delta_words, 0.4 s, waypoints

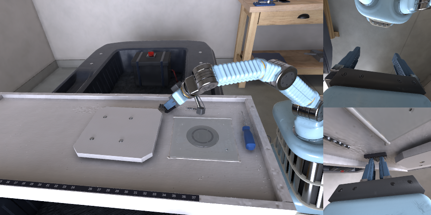R 1 491 694, -53 74 42, -62 0 -79, 16. L 798 337 517, 0 100 0, 99 0 -13, 94. Camera 1298, -4 59 81, 100 7 0

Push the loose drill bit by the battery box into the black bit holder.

R up 4 near 2 tipaway 0 L left 1
